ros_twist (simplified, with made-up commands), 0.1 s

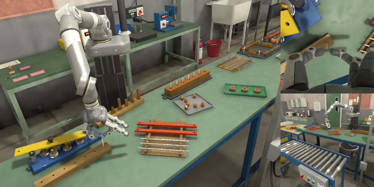R 725 2 93, 0 6 -100, -1 100 6, 14, tips 0 -20 158, 30 125 157, 0 18 160, -30 124 157. Base. Camera 1590 191 801, -87 2 -50, 7 99 -9

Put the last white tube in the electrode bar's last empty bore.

twist: {linear: {x: 0.000, y: 0.000, z: -0.060}, angular: {x: 0.00, y: 0.00, z: 0.00}}
gripper: {position: 0.014}
thumb: {thumb_x: 0.000, thumb_y: 0.000, thumb_z: 0.000}
index: {index_x: 0.000, index_y: 0.000, index_z: 0.000}
middle: {middle_x: 0.000, middle_y: 0.000, middle_z: 0.000}
ring: {ring_x: 0.000, ring_y: 0.000, ring_z: 0.000}
cmd_vel: {linear: {x: 0.000, y: 0.000}, angular: {z: 0.00}}
